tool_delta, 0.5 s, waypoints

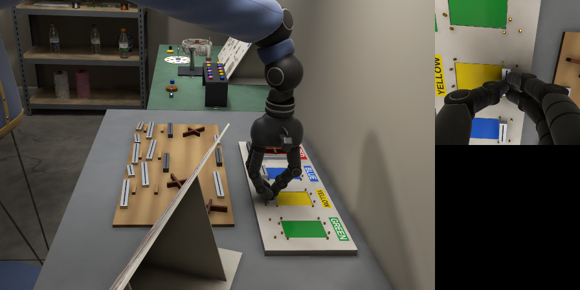R 143 517 869, 0 100 0, -100 0 -7, 0, tips 0 -9 176, 15 8 178, -15 8 178. Base. Camera 561, 2 43 90, 100 -4 0

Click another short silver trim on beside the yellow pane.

R500501514500500500500t500514493i500488495m500489495 B500500500
